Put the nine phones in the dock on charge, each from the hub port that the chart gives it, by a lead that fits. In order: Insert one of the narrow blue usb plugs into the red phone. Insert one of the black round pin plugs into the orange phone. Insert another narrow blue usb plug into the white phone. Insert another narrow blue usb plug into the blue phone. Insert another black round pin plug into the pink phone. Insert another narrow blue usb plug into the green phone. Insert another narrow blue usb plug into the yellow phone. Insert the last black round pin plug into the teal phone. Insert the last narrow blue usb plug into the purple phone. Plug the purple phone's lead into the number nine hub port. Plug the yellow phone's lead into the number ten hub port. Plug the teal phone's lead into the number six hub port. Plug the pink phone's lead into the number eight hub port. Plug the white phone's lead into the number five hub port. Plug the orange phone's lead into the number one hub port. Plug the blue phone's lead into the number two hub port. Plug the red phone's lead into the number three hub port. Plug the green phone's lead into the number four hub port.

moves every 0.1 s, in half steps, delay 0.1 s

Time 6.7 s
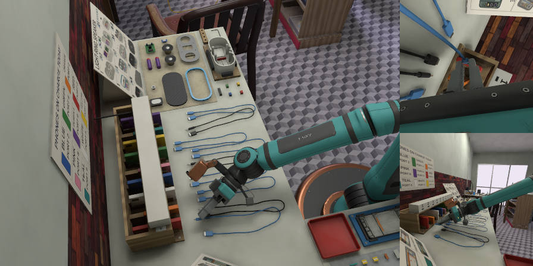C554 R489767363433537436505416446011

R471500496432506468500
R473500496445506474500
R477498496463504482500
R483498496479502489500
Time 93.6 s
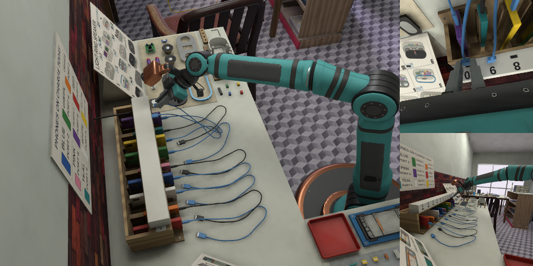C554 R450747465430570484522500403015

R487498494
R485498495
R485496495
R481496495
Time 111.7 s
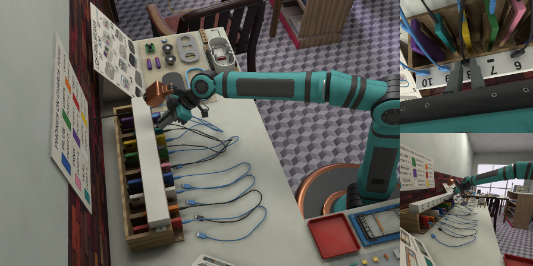C554 R454747441429569483523500403015

R481496495
R481496495
R481498495
hold
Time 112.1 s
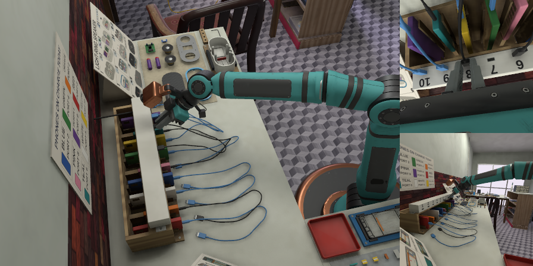C554 R452747440430570484523500403015

hold
hold
R495496498499500503500
R502496499500500500510
R504496500500500500509
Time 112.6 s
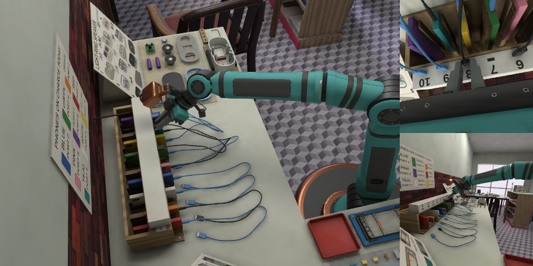C554 R452747440431570483523500403015

hold
hold
hold
R506490500501500502500
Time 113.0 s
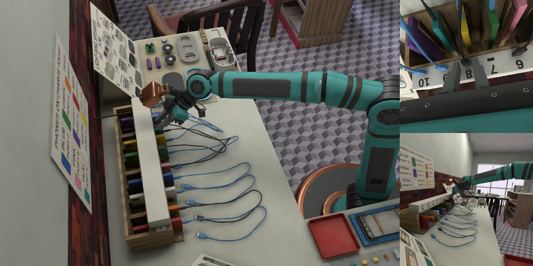C554 R452747440431570483523500403024

R511482496500500504500
R527470486
R544464468
R561466440499502503500
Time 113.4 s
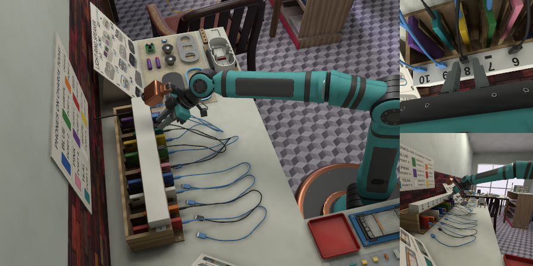C554 R454745439430569483523500403024

R569476411501504502500
R574492386
R576504368500506500476
R575514360499506498500
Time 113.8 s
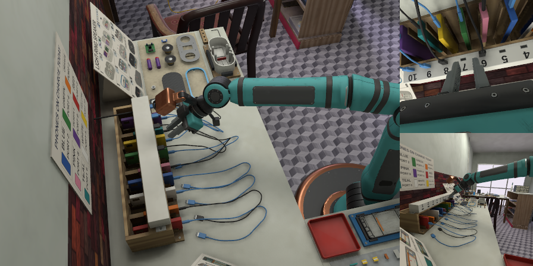C554 R465741425429569485521500402024

R574518358499506498500
R571520361499506498500
R569526366500506500500
R559542379
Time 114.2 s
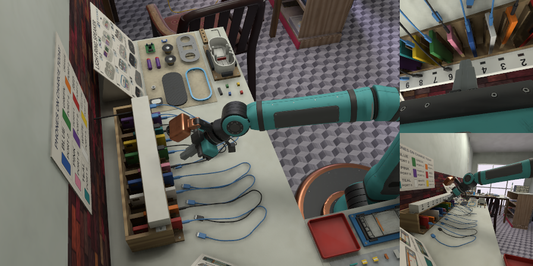C554 R477745402429569488517500401000

R547564394500504500500
R532592417499502498500
R519610437
R506614459
